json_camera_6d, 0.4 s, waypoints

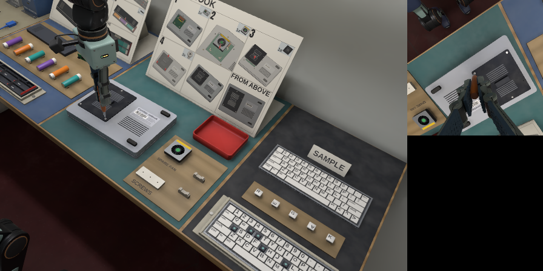R -261 -102 924, -9 68 73, -60 -62 51, 11. Base. Camera 739, 9 -68 -73
{"arm": {"position": [-0.261, -0.102, 0.924], "rotation": [-0.795, 0.392, -0.464, -0.601, -0.616, 0.509], "gripper": 0.011}, "base": [0.000, 0.000, 0.000]}

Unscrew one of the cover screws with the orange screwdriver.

{"arm": {"position": [-0.261, -0.104, 0.921], "rotation": [-0.795, 0.380, -0.472, -0.598, -0.620, 0.508], "gripper": 0.006}, "base": [0.000, 0.000, 0.000]}
